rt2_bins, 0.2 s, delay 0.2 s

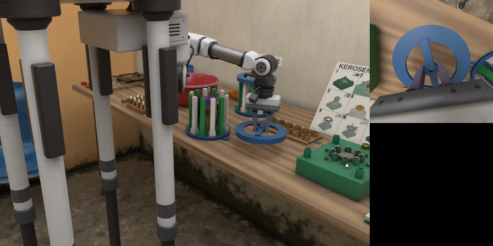R 604 -58 90, 1 -1 -100, -51 86 -1, 31. Base. Camera -345 -803 558, 59 73 -35, 78 -63 0

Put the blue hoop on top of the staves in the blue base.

0 127 144 161 128 128 159 254 128 128 128
